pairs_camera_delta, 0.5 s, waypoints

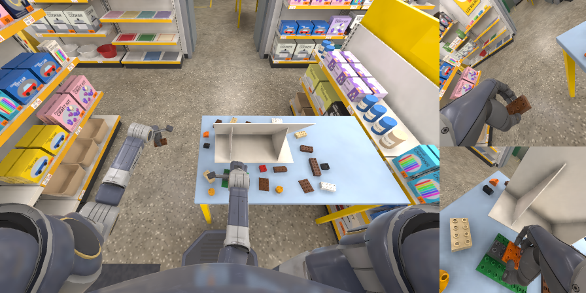R 66 144 779, 0 56 83, 15 -82 55, 22, tips 17 22 105, 17 72 105, 7 45 63, -10 42 56, -22 42 51. L -311 -26 824, 0 56 83, 28 79 -54, 25, tips 14 -27 124, 22 -67 125, 5 -67 125, -10 -43 56, -22 -41 51. Base. Head 0 56. Camera 1513, 0 -56 -83

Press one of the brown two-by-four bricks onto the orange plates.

R: position x=+0 y=-6 z=-9 rotation rx=+0.1 ry=+0.1 rz=+0.0 grip=+2 thumb thumb_x=-1 thumb_y=-2 thumb_z=+1 index index_x=-1 index_y=+2 index_z=+2 middle middle_x=+0 middle_y=-1 middle_z=+9 ring ring_x=+0 ring_y=-1 ring_z=+6 little little_x=+1 little_y=-3 little_z=+4 | L: position x=+0 y=+0 z=-1 rotation rx=+0.1 ry=+0.0 rz=+0.0 grip=-15 thumb thumb_x=+4 thumb_y=-35 thumb_z=-14 index index_x=-1 index_y=+19 index_z=-6 middle middle_x=+0 middle_y=+17 middle_z=-7 ring ring_x=+0 ring_y=+0 ring_z=+0 little little_x=+0 little_y=+0 little_z=+0 | base forward=+0 left=+0 turn_left=+0.0
